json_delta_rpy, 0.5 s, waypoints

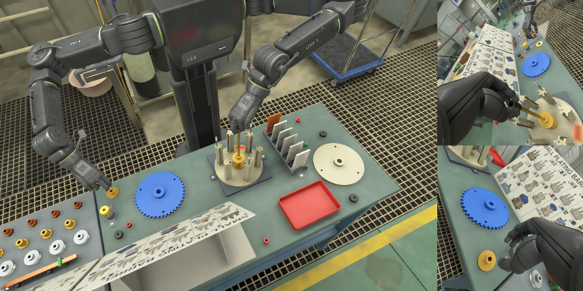R 315 -493 86, 0 1 -100, 88 47 0, 29, tips 12 19 104, 20 60 106, 5 60 105, -8 33 55, -18 33 50. L 432 -49 240, 0 0 -100, -30 96 0, 7, tips 12 -28 105, 21 -47 106, 6 -49 105, -9 -36 47, -18 -35 43. Base. Camera 837 -281 824, -53 21 -82, 44 90 -6

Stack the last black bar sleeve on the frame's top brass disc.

{"right": {"position": {"x": -0.1, "y": 0.4, "z": 0.2}, "grip": 0.36, "thumb": {"thumb_x": 0.1, "thumb_y": -0.4, "thumb_z": 0.8}, "ring": {"ring_x": -0.1, "ring_y": 0.8, "ring_z": -0.7}, "little": {"little_x": 0.2, "little_y": 0.0, "little_z": 0.1}}, "left": {"position": {"x": 0.7, "y": -1.0, "z": -13.7}, "grip": 0.00, "thumb": {"thumb_x": 1.1, "thumb_y": -12.1, "thumb_z": -3.5}, "index": {"index_x": -2.3, "index_y": 7.3, "index_z": -2.6}, "middle": {"middle_x": -0.2, "middle_y": 4.7, "middle_z": -1.9}, "ring": {"ring_x": 0.7, "ring_y": 1.5, "ring_z": 1.3}, "little": {"little_x": 0.3, "little_y": -0.1, "little_z": 0.1}}, "base": {"forward": 0.1, "left": 0.2, "turn_left": 0.0}}
